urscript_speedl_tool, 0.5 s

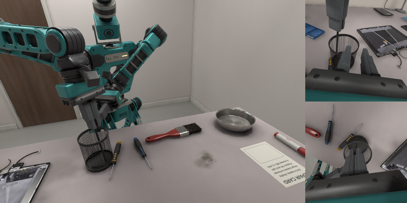R -176 215 360, 8 100 -3, -58 2 -82, 5. L -211 246 434, -29 34 -90, -95 0 31, 27. Camera 369, -3 41 91, 100 7 0

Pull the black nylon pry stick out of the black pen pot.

speedl(in_tool([-0.041, -0.003, -0.002, -0.03, -0.35, 0.40]), a=5) # right
rq_move(255) # right
speedl(in_tool([0.000, 0.000, 0.000, 0.00, 0.00, 0.00]), a=5) # left
rq_move(183) # left
